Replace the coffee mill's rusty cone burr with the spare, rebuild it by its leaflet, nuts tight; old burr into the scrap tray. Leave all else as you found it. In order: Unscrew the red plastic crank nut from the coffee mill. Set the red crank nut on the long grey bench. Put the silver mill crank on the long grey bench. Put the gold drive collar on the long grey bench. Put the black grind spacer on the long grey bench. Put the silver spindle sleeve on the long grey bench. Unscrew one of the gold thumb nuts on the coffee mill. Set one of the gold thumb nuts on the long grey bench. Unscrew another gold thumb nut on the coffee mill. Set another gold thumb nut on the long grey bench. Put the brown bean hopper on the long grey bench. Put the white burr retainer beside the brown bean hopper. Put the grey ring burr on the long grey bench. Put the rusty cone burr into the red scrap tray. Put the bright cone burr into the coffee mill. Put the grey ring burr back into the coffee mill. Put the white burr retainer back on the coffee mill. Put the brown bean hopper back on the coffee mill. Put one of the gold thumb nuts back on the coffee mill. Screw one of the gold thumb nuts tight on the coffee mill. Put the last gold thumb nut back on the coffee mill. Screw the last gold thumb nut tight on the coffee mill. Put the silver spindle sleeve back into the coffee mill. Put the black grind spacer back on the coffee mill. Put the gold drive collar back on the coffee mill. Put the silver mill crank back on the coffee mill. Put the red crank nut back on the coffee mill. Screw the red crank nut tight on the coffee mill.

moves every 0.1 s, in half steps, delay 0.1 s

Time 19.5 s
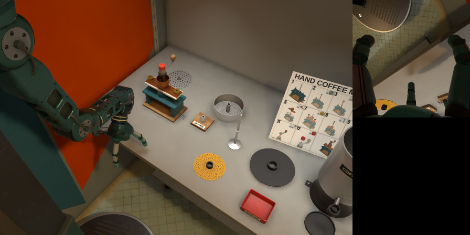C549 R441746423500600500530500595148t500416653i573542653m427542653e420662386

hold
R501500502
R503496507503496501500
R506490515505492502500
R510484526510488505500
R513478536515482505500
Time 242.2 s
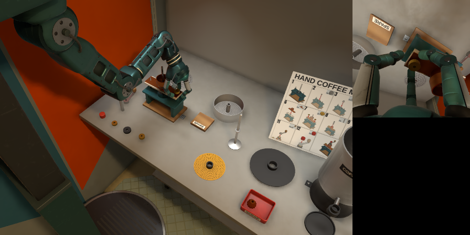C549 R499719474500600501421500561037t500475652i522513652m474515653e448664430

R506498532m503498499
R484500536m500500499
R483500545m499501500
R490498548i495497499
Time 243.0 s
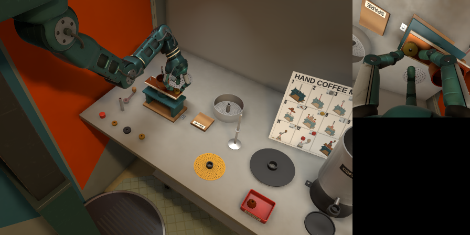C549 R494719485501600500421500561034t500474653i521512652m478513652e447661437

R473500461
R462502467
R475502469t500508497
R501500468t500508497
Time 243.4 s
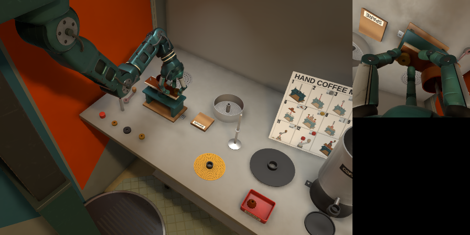C549 R490719478501600501421500561036t500471653i522513652m478513652e443665430

R525502482t500502499
R537502497t500499501
R546500491
R547500482
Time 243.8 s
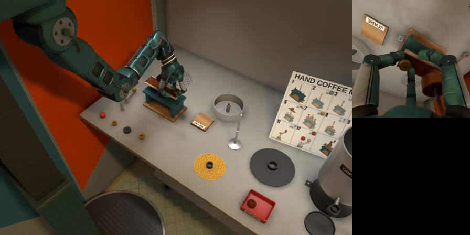C549 R494719475500600501420500561038t500475652i522513652m473516654e446665429

R539500496m508496498
R527500520m508495498
R504498533m503498499
R483500534m499500500
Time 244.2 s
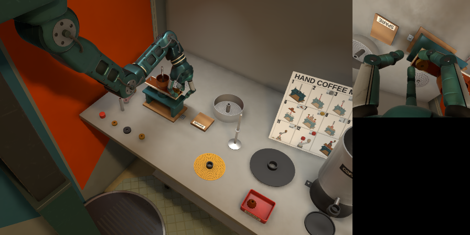C549 R502719476500600500421500561034t500474653i523513653m479512652e450662433

R483500545
R495498549
R502500533i492496498
Ri491495497
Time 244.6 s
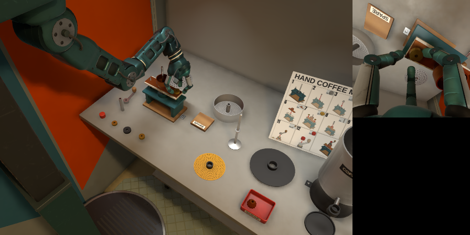C549 R498719484500600500421500561039t500474653i527516654m478513652e450659438

Ri493496498
Ri494496498
R499498496
R485498499i494496498
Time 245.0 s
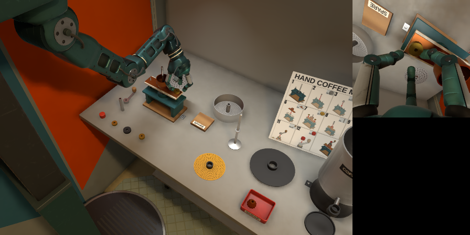C549 R498719484500600501421500561036t500474653i523514653m478513652e450659438

R470500500
R470500488i498499499
R479500472i503502501
R471502464
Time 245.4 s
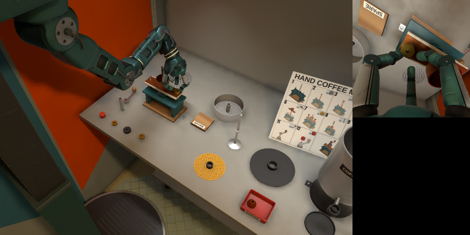C549 R494719483501600501421500561034t500471654i518511651m478513652e446662435

R462502467t500506498i503502501
R475502469
R501502468t500508497
R525502480t500502499
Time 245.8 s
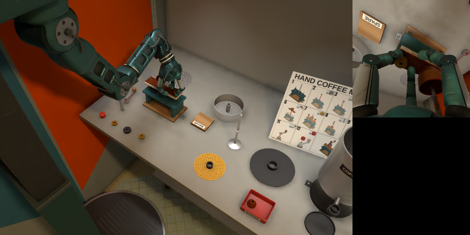C549 R490719476501600501421500561034t500475652i522513652m478513652e443666428

R538500499t500499500
R545500496t500498501
R545502483m505497499
R538500494m507496498
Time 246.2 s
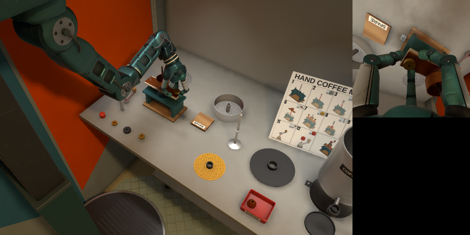C549 R497719475500600501421500561039t500474652i522513652m472516654e447665429

R528498517m508495498
R504498533m503498499
R484500536m499500500
R483500545
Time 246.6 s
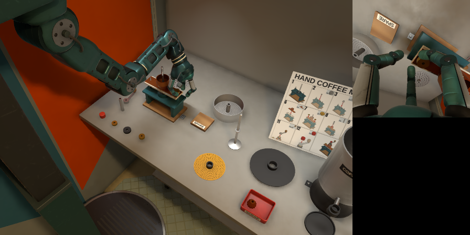C549 R500719477500600499421500561036t500474652i524514653m479512652e449661434

R490500548
R483500534i492496498
R471500515i492495498
R472500487i497498499
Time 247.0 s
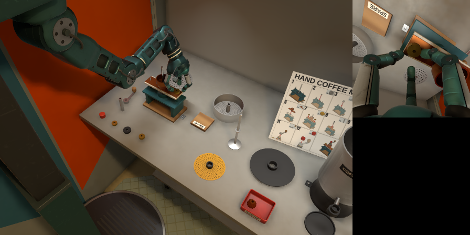C549 R496719485500600500421500561035t500474652i523513652m478513652e448660438

R477500468i501500500
R473502461
R464502467t500506498
R475500469t500509498
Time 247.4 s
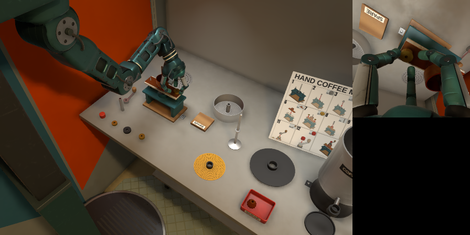C549 R492719479501600501421500561039t500468654i522513652m478513652e444664431

R501500468t500508498
R525502482t500502499
R537502497t500499500
R547500493t500498501
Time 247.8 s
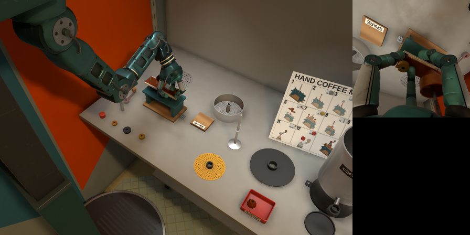C549 R491719475500600501420499561035t500476652i522513652m476514653e445665429

R549500484m504498499
R541500495m508496498
R528500517m508495498
R504498533m503498500
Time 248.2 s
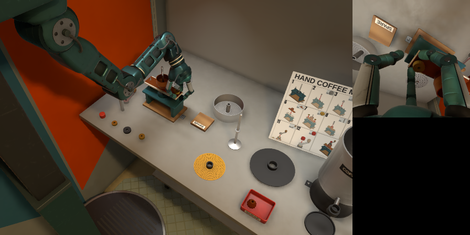C549 R501719474500600501421500561035t500474653i522513652m477513652e450663432

R482500537m500500501
R481498546m499501500
R486498554
R481500541i492496498
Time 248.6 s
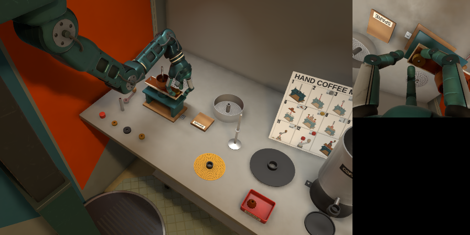C549 R498719481500600500421500561040t500474653i529517654m478512652e450660437

R470500518i492495498
R471500485i497498499
R478498465i499500500
R474500459i501501500
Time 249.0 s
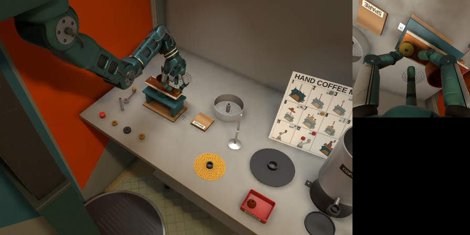C549 R494719485502600502421500561034t500473653i521512652m478513652e446662435

R466504460
R492502479t500508497
R526500496500496500500t500509497
R532500505500472500500
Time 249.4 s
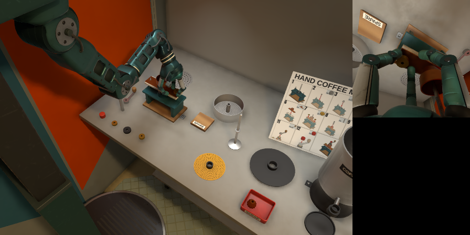C549 R492719478501600501421500561035t500473653i522513652m478513652e446664432

R517502504498444501500
R504502499498430501500t500499500
R500498496500434500500t500498501
R499498496501460497500
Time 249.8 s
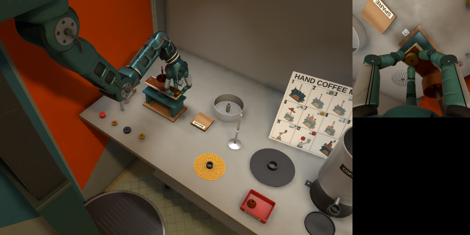C549 R496719479500600500403500524034t500476652i522513652m478513652e443667426

R499498498501486497500
hold
R501502502
hold
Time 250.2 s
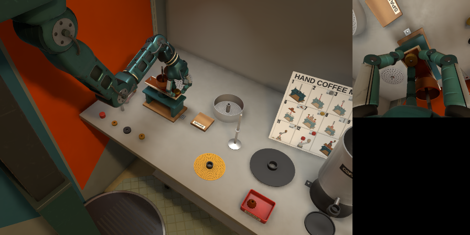C549 R496719478501600500401501512035t500475652i522513652m478513652e443668425

hold
R496500500
hold
R498500501
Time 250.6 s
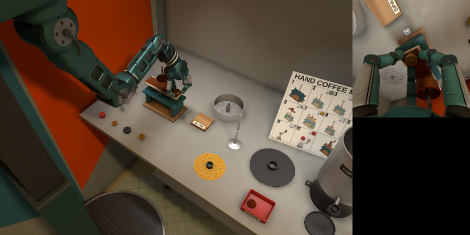C549 R495719478501600500401501512035t500475652i522513652m478513652e442668425

hold
hold
Rt500505500i496498500m504498500
hold
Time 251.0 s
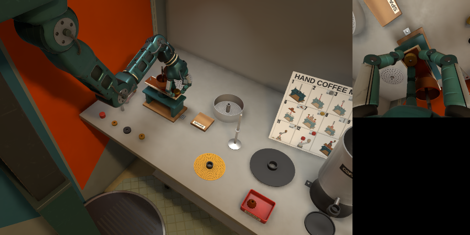C549 R495719478501600500401501512034t500475652i522513652m478513652e442668425

Rt500505500i496498500m504498500
Rt500500499i496498500m504498500
Rt500500499i496498500m504498500
Ri496498500m499500500
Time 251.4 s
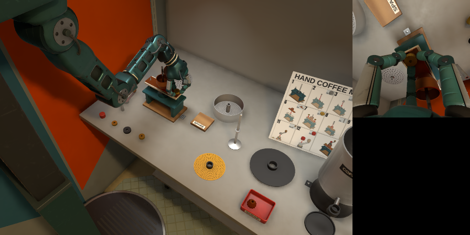C549 R495719478501600500401501512025t500478652i517510652m482510653e442668425

Rt500505498i494496497m507496497
Rt500518492i479488487m522487487
Rt500527485i469482476m532481476
R500500500
R500500500500512500500t500527484i469482475m533481474
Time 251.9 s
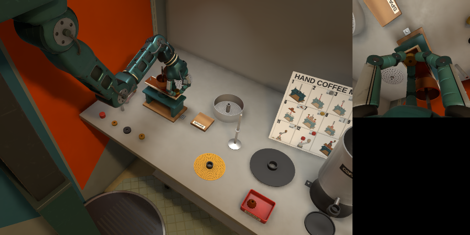C549 R495719478501600500401501512020t500480651i514508651m485509652e442668424

R500498500500534500500t500530482i466480471m536479470
R500498500500548500500i466480472m535479470
R500498500500554500500t500526485i469482476m532481475
R500498500500556500500t500529482i466480471m535479470
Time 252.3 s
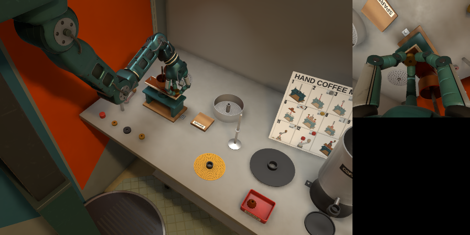C549 R495720478501600500407501538019t500481651i514508651m485509651e444665429

R500498500500556500500t500532479i463478466m538477465
R499498498501554502500t500534477i461477463m540477462
R499498498501554502500
R499498498498556501500
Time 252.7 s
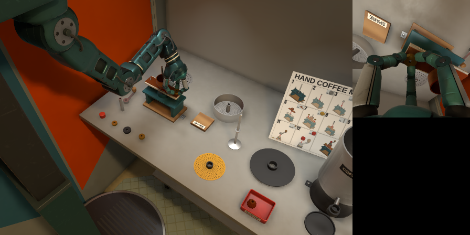C549 R495720478500600501430500571019t500481651i514508651m485509651e448661435

R499498498498556501500
R499498498500544500500
R499498498500522500500
hold
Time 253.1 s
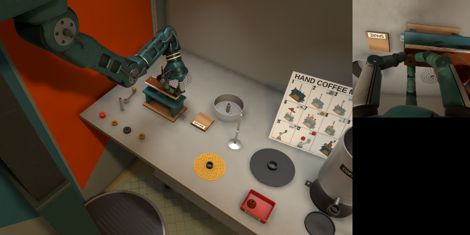C549 R495720479501600500458500591019t500481651i514508651m485509651e452658439

hold
Rt500526485i468482475m533481474
Rt500509496i488493494m513492494
Rt500499500i500500501m500500501
Rt500499500i501500500m499500500
Rt500499499i501501499m499500499
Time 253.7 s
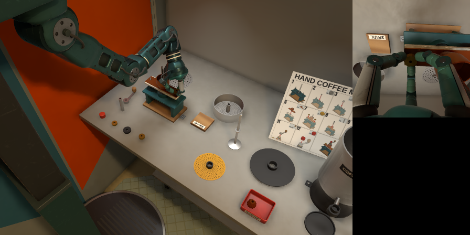C549 R495719478501600500458500591023t500479651i516509652m483510653e452658439

Rt500498500i501501499m500500499
Rt500494500i506504500m495503499
Rt500490501i510506500m491505499
Rt500493501i509505501m491505500
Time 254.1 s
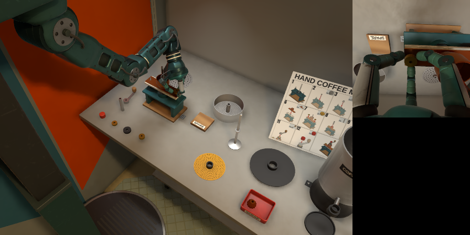C549 R495719478501600500459500591035t500473651i522512652m478513652e452658439

Rm495503501
R500498500500498500500
R500488500500484500500
R500478500500470500500
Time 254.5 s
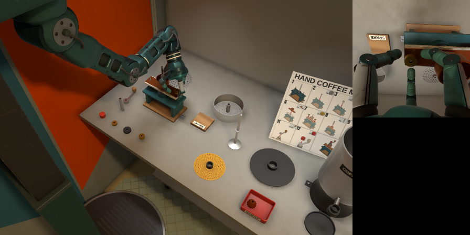C549 R495718478500600500455500589046t500469652i527515652m473516653e451658438

R497474499500466500500t500499500
R497474497500464500500
R495476493500464500500
R491480488500464500500
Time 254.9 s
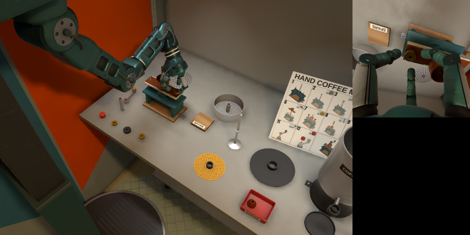C549 R494713478500600500432500574046t500468652i527515652m473516653e448662434

R474488469497464499500
R455496449496464500500
R445506438496464500500
R443516440496464500500
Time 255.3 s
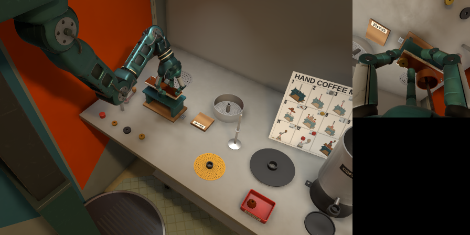C549 R486712468501600498415502552046t500468652i527515652m473516653e439669422

R443524445496464500500
R443532451496464500500
R443538455494464500500
R442544460494464500500
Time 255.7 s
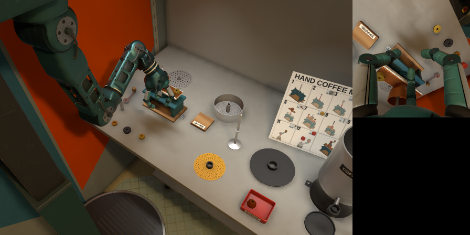C549 R474718456503600495404504527046t500468652i527515652m473516653e429674405

R440548460496464501500
R441552462496464501500
R447556467496466500500
R455560470496468500500
